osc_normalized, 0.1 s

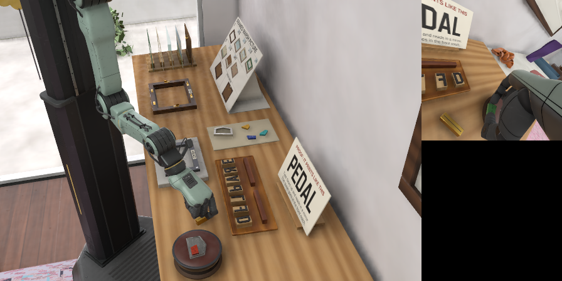R 539 -72 938, 0 1 -100, 100 -6 0, 11, tips 22 35 129, 24 76 131, 8 54 76, -14 52 67. Base. Camera 1246 -785 1979, -54 59 -60, 76 65 -4

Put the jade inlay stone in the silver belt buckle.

[0.042, -0.068, -0.005, -0.001, 0.001, -0.119, 1.00, 0.000, 0.000, 0.000, 0.000, 0.000, 0.000, 0.000, 0.000, 0.000, 0.000, 0.000, 0.000, 0.000, 0.000, 0.000]
